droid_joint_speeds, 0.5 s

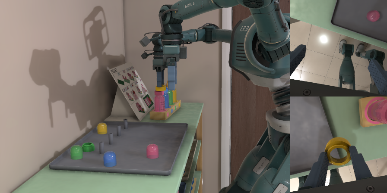R joints 98 62 -99 103 -87 87 -131, 453 -312 201, 1 0 -100, -15 -99 -1, 37. L joints -30 124 38 121 117 -78 48, 366 273 293, 0 0 -100, 0 -100 0, 110. Torso joints 388. Base. Camera 309 1414 468, 12 -97 -19, -99 -12 -3

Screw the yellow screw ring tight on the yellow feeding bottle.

[0.08, 0.39, 0.06, -0.27, -0.01, 0.17, -0.14, 0.73, 0.00, 0.00, 0.00, 0.00, 0.00, 0.00, 0.00, 0.00, 0.000, 0.000, 0.000, 0.000]
